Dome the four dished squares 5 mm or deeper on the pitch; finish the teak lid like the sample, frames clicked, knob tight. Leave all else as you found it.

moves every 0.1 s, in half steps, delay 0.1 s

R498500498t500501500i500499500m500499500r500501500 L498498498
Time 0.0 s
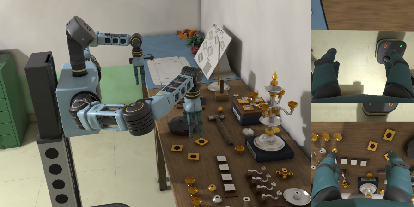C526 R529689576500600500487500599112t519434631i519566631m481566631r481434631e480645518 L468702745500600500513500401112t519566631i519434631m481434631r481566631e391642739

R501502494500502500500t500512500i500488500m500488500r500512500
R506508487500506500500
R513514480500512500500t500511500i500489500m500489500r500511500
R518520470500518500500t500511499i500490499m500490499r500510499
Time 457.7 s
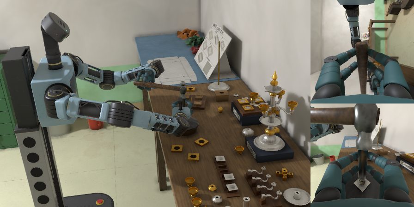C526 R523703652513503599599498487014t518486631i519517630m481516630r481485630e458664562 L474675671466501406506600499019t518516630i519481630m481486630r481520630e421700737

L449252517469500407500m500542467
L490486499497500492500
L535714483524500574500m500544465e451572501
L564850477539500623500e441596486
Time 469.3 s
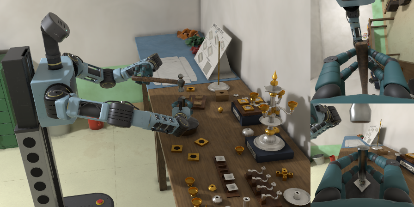C526 R523703652513503599599498487014t518486631i519517630m481516630r481485630e458665562 L473669671467503406512599499019t519517630i519482630m481485630r481519630e422698738

L462304513473502423500
L496510497498500500500
L537726483523500578500e445580502
L566854477539500625500e437600489
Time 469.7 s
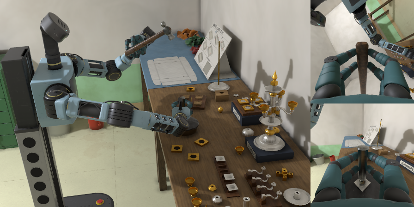C526 R523703652513503599599497487014t518486631i519517630m481516631r481486630e458665563 L467639673468504405549586486019t518517630i519482630m481484630r481518630e429688738

R498504500 L541754484528500589500
L492508499502500502500
R496502497 L454274514475498418500e535444511
L434152523459498373500e570394504
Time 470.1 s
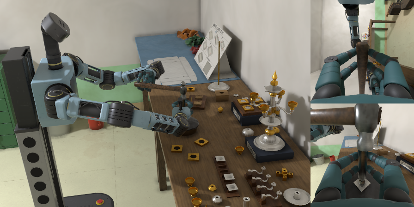C526 R523703652513503599599498487014t518486631i519517630m481516630r481485630e458665562 L475679671466500406501600500019t518517630i519482630m481484630r481519630e421700737

R496500497 L449254517469500407500m500542468
L490488501497502493500
R498502498 L534716485524500574500i500546463m500544465r500451458e451574501
L564850477539500623500e439598487
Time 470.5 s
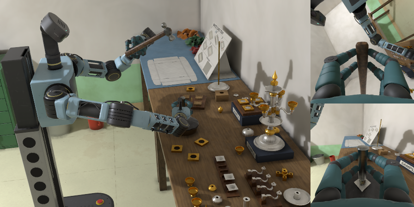C526 R523703652513503599599497487014t518486631i519517630m481516631r481486630e458665562 L468640673468503405548586486019t518517630i519482630m481484630r481518630e429688738

L539752483528500587500r500452460
L492506499502500502500
R496502497 L454272514475498420500t500469483r500451458e537442511
L436152523459498375500m500544466r500452460e572394502
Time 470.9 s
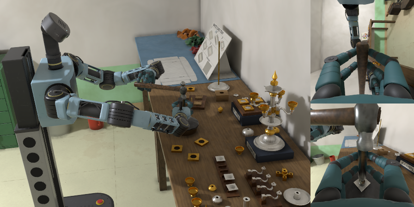C526 R523703652513503599599498487014t518486631i519517630m481516630r481485630e458665562 L475679671466500406502600500019t518517630i519482630m481484630r481519630e421700737

L447254517469500407500m500541468r500450459
L490488501495502491500
L534714485524500574500m500544466r500451458e451572501
L564850477539500623500e441596488
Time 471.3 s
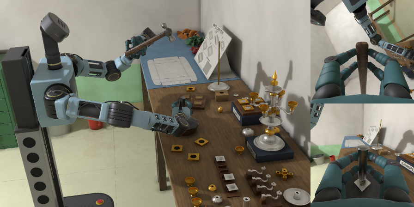C526 R523703652513503599599497487014t518486631i519517630m481516631r481486630e458665563 L467640673468503405548587486019t518517630i519482630m481484630r481518630e429688738

L541752484528502587500r500452460
L492508499502500500500
L469374506488500456500r500452459
R496500497 L481432503495500477500e505484511
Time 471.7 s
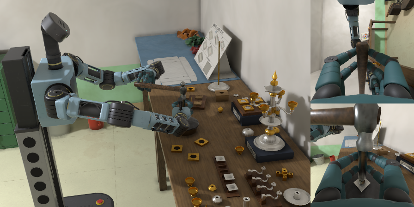C526 R523703652513503599599498487014t518486631i519517630m481516630r481485630e458665562 L475679671466500406501600499019t518517630i519482630m481484630r481518630e421700737

L501534496505500509500
Rt501528485i499458471r499542467 L511564495505500519500
R498502500
L498508498500500500500
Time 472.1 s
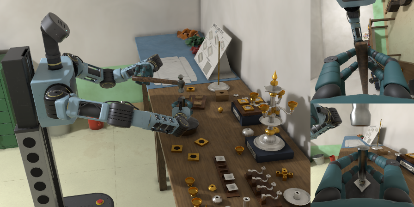C526 R523703652513503599599498487014t518486631i519517630m481516630r481485630e458665562 L474674671466502406507600499019t519517630i519481630m481485630r481519630e421699738

R496502497
hold
Lt499471485r500451460
L498494500
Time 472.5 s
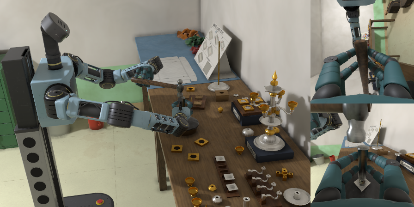C526 R523703652513503599599497487014t519486631i519517630m481516630r481485630e458665562 L474676671466502406505600500019t519516630i519481630m481485630r481519630e421699738

L498470500
L500444500501500496500
L506422503514498502500
L513422506529496510500
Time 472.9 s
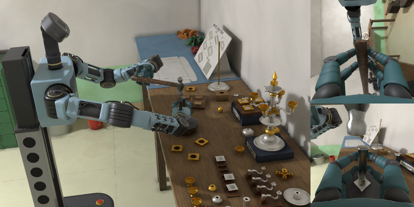C526 R523703652513503599599497487014t519486631i519517630m481516630r481485630e458665562 L474672671466502406505600500019t518516630i519481630m481485630r481519630e422698738

L523458509548492519500
L529502512561490527500
L535536513571484528500
R498498498 L536548515573480529500e525432506
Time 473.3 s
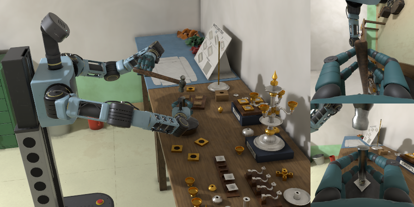C526 R523703652513503599599497487014t519486631i519517630m481516630r481485630e458665562 L477664672468521408494597524019t518516630i519481630m481485630r481519630e428687740

R496474497 L536552513573476525500
R492440497 L535552513574472523500
R482392497 L533552513572466518500
R468362495 L531550512570462516500
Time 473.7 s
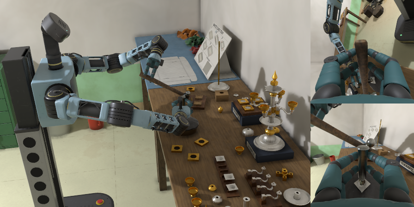C526 R523700652514503599599498487014t519486631i519517630m481516630r481485630e458662561 L484674675471553420472575560019t518517630i519481630m481485630r481519630e433676740

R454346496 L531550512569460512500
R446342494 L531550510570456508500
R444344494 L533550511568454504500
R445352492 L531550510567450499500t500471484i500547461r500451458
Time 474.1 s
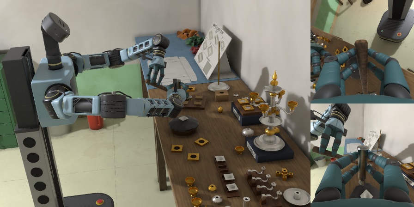C526 R517677651514503599599498486014t519486631i519517630m481516630r481485630e453648552 L490684678480579442450543576019t518517630i519482630m481485630r481519630e436669737

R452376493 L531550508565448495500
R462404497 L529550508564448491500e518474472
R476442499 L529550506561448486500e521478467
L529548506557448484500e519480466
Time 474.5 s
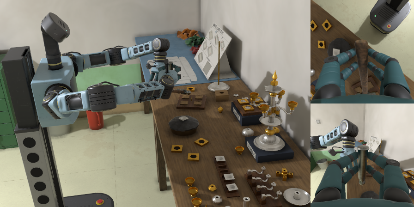C526 R510655650514503599599498486014t519486631i519517630m481516630r481485630e445637546 L496693680491595472428514568019t518517630i519482630m481485630r481519630e439665733

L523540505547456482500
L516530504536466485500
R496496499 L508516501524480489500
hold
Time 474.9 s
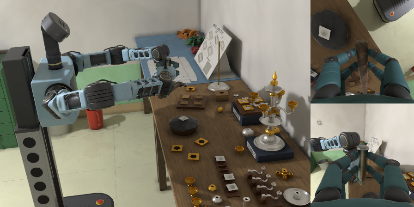C526 R508652650513503599599498487014t519486631i519517630m481516630r481485630e444635545 L501701682502600498413503549019t518517630i519482630m481484631r481519630e441662729

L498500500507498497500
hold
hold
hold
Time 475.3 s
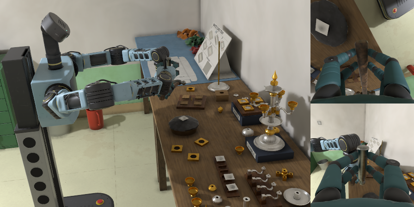C526 R508652650513503599599498487014t519486631i519517630m481516630r481485630e444635545 L502702682504600503411502545019t518517630i519482630m481484631r481519630e441662728

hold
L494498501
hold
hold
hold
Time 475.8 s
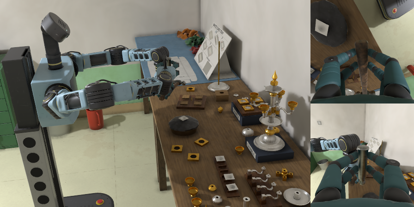C526 R508652650513503599599498487014t519486631i519517630m481516630r481485630e444635545 L502702682504600503411502545019t518517630i519482630m481484631r481519630e441663728

hold
B505496500
B513490500
B523483500
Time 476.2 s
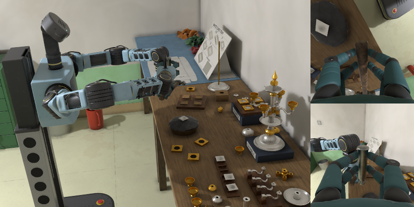C526 R509651650513503599599497487014t519486631i519517630m481516630r481485630e445635545 L502702682504600502411503545019t518517630i519482630m481485631r481519630e442663728

B532477499
B541471499
B547466500
B551463500
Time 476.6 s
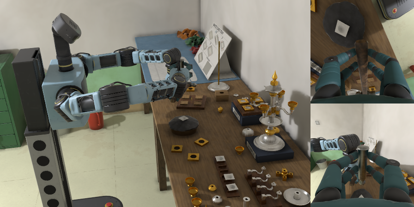C526 R525652641514503599599498486014t519486631i519517630m481516630r481485630e459635538 L519702673504600503411503546019t518517630i519482630m481484631r481519630e456663720

Li500546462m500544464 B553462499
B554461499
B553461499
B550463500
